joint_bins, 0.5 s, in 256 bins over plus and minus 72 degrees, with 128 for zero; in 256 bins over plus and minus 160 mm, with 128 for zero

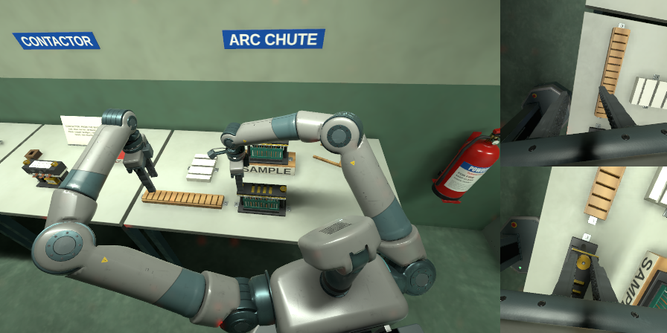R joints 139 -14 -125 77 -27 69 159, 520 177 148, 0 1 -100, 99 -12 0, 24. L joints -17 128 34 89 126 -101 -70, 498 483 278, 0 0 -100, 100 0 0, 60. Torso joints 565. Base. Camera -109 203 923, 68 -8 -73, -18 -98 -6

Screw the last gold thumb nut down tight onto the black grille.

128 127 128 127 128 129 128 71 128 128 128 128 128 128 128 119 128 128 128 128
